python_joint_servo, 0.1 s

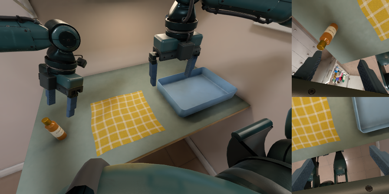R joints 123 55 -98 119 -64 98 -116, 358 -212 248, 0 0 -100, 0 -100 0, 110. L joints 115 18 -111 91 113 -104 20, 428 131 177, -16 41 -90, -74 -65 -16, 72. Torso joints 349. Base. Camera 105 -30 460, 66 -26 -70, -36 -93 0
right.servo_j([2.145, 0.959, -1.708, 2.076, -1.121, 1.705, -2.017])
right.gripper.move(0.110)
left.servo_j([1.999, 0.314, -1.943, 1.592, 1.966, -1.807, 0.342])
left.gripper.move(0.072)
torso.move(0.349)
base.move(0.000, 0.000, 0.000)

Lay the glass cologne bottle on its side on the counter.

right.servo_j([2.145, 0.960, -1.709, 2.078, -1.122, 1.704, -2.016])
left.servo_j([2.005, 0.252, -2.021, 1.558, 1.953, -1.799, 0.183])
